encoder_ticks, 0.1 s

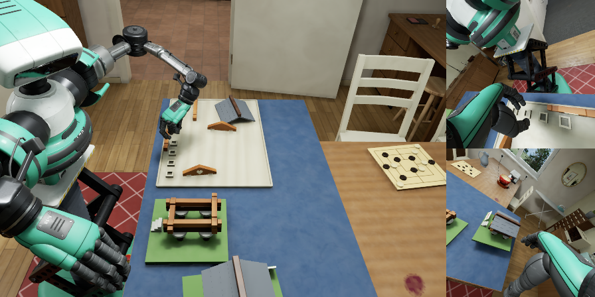R joints -4 86 55 105 90 -100 12, 378 -461 401, 0 0 -100, 100 0 0, 96, tips 15 -12 123, 21 106 124, 4 106 125, -13 107 122, -28 104 102. L joints 102 76 -105 115 125 -87 -99, 321 253 121, 0 0 -100, 69 73 0, 26, tips 15 -26 125, 24 -68 126, 6 -67 125, -10 -41 66, -22 -39 59. Torso joints 287. Base. Camera 621 -741 915, -8 76 -64, 99 13 3
2007,3026,2677,3243,3070,910,2183,96,15,-12,123,21,106,124,4,106,125,-13,107,122,-28,104,102,3213,2917,855,3357,3476,1060,927,26,15,-26,125,24,-68,126,6,-67,125,-10,-41,66,-22,-39,59,287,0,0,2048

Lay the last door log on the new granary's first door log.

2006,3026,2677,3243,3070,910,2183,96,15,-12,123,21,106,124,4,106,125,-13,107,122,-28,104,102,3187,2941,848,3364,3416,958,752,26,15,-26,125,24,-68,126,6,-67,125,-10,-41,65,-21,-39,59,287,0,0,2048
